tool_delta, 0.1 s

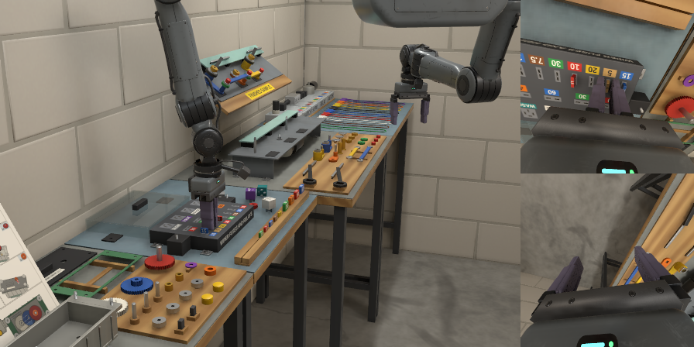R 486 434 2040, 0 100 0, -98 0 -21, 94. L -123 559 1436, 1 100 0, -33 0 -94, 14. Base. Camera 610, 0 29 96, 100 0 0

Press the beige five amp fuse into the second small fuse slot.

R500500500 L500500499500500500503 B500500500
